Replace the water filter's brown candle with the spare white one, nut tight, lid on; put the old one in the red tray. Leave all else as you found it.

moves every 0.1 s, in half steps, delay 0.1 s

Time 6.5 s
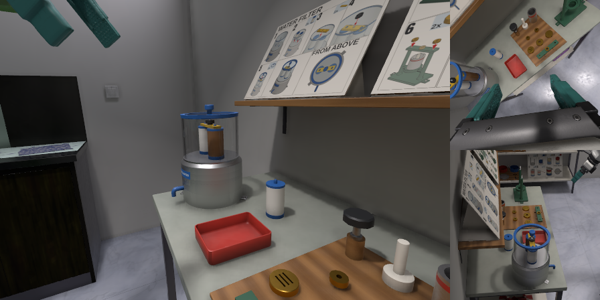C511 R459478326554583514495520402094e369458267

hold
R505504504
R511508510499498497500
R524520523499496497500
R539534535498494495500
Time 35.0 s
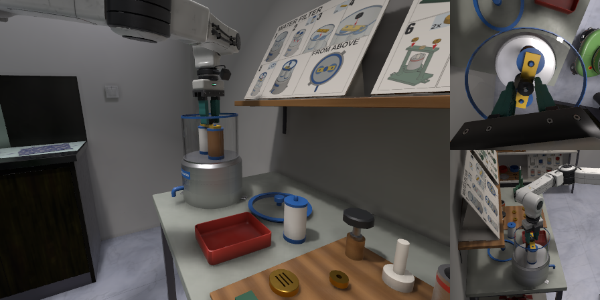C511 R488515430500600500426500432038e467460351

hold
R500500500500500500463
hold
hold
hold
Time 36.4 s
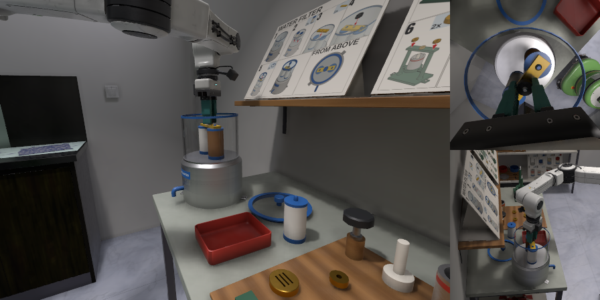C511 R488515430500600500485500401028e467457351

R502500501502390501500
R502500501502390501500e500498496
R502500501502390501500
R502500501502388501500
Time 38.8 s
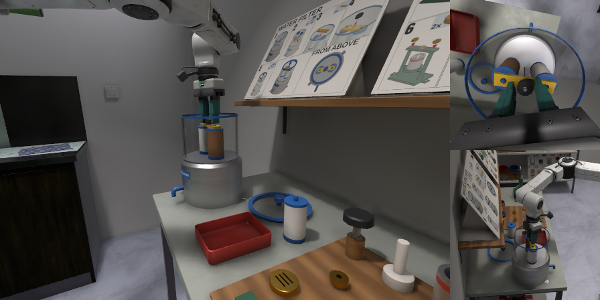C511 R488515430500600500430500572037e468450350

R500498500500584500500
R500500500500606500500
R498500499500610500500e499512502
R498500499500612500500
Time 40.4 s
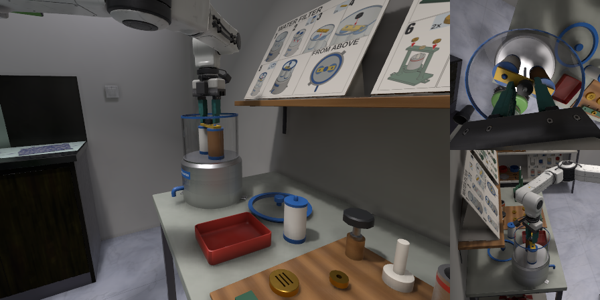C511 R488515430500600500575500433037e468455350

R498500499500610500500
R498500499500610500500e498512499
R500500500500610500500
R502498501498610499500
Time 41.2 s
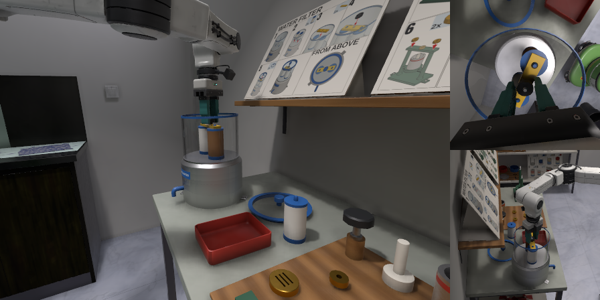C511 R488515430500600500433500425037e467460350

hold
R500500500
R500498500500500500463
hold
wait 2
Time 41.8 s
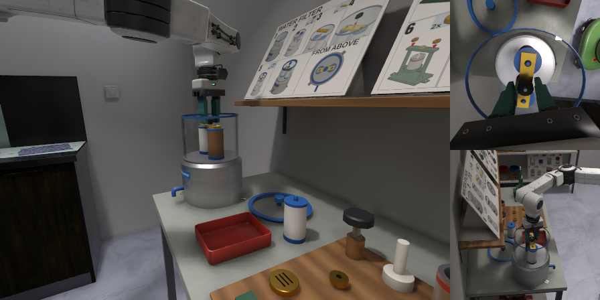C511 R488515430500600500425500434037e467460350

hold
hold
hold
hold
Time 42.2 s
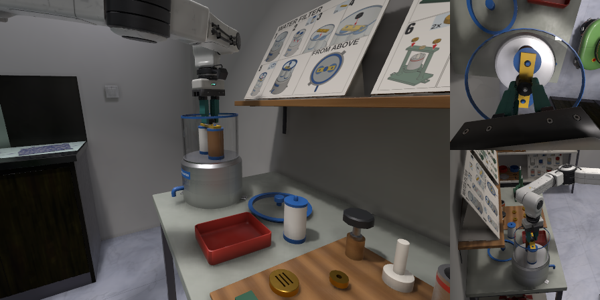C511 R488515430500600500425500434028e467460350

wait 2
R499500502500456500500
R499500502500412500500
R500500500500390500500
R500500500500388500500
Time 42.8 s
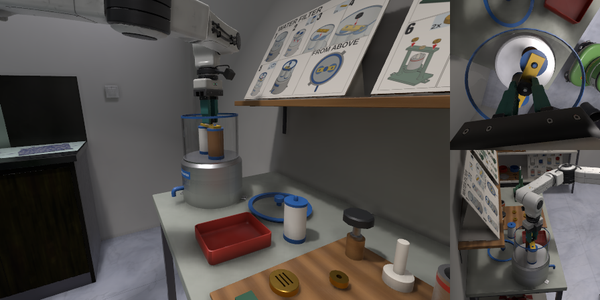C511 R488515430500600500466500406028e467458350

R500500500500390500500
R500500500500390500500
R500500500500388500500
R500500500500388500500
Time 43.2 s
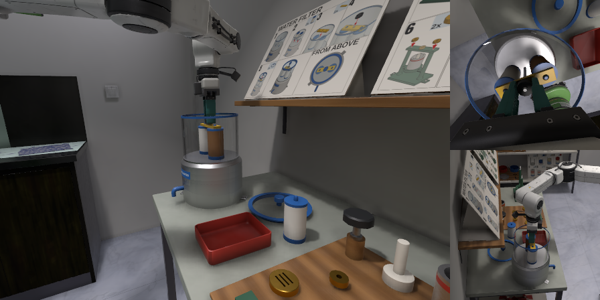C511 R488515430500600500543500410028e468455350

R500500500500390500500e500498500
R500500500500390500500
R500500500500390500500
R500500500500390500500
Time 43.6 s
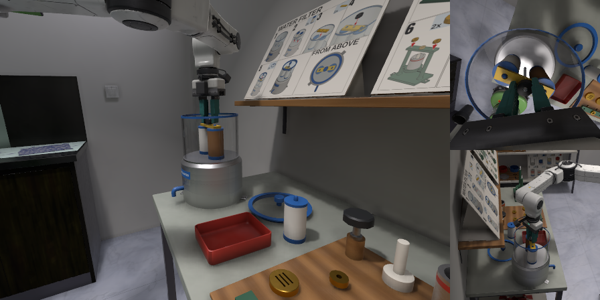C511 R488515430500600500595500468028e468454351

R500500500500390500500
R500500500500388500500
R500500500500388500500
R500500500500390500500
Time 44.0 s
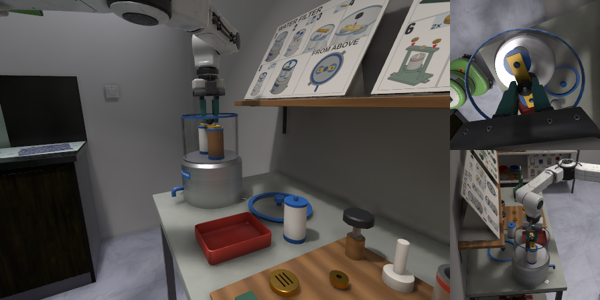C511 R488515430500600500589500545028e468452350

R500500500500390500500e500502500
R502500501500390500500
R502500501500390500500
R502500501500388500500
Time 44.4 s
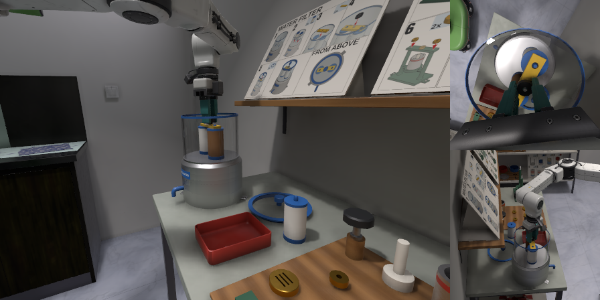C511 R488515430500600500531500595028e468452350

R502500501500388500500
R502500501500390500500
R502500501500390500500
R502500501500396500510
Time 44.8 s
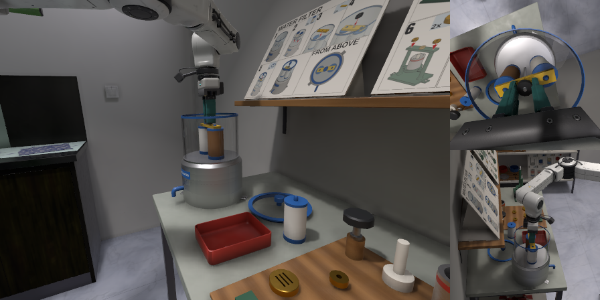C511 R488515430500600500453500588028e468450350

R502500501500434500509
R502500501500474500500
hold
hold
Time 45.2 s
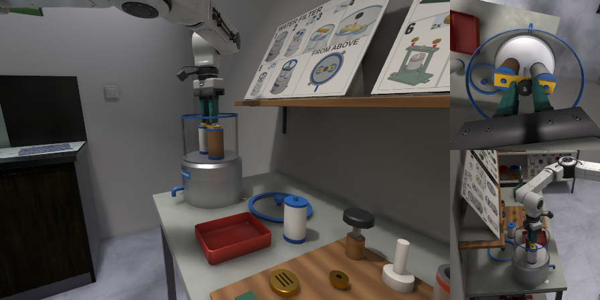C511 R488515430500600500429500570037e468450350

hold
R498498499500508500500
R498498499500544500500e499508497
R500500500500584500500
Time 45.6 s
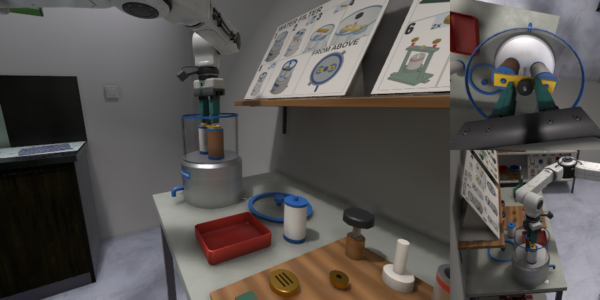C511 R488515430500600500438500579037e468450350

R500500500500606500500
R500498500500610500500
R500498500500610500500
R500500500500612500500
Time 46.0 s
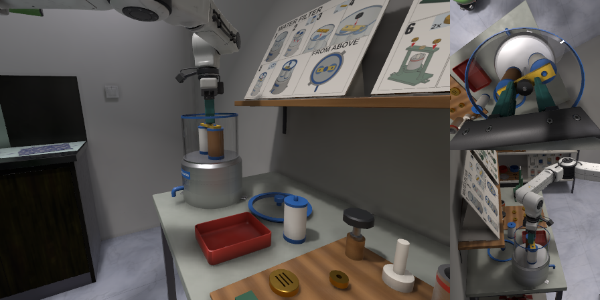C511 R488515430500600500511500599037e468451350

R500500500500612500500e500510504
R500500500500610500500
R500500500500610500500
R498498499500610500500
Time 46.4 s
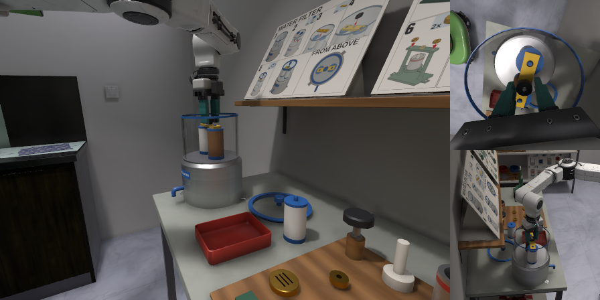C511 R488515430500600500579500562037e468452350

R498498499500610500500
R498500499500610500500
R500500500500610500500e499512502
R500500500500610500500
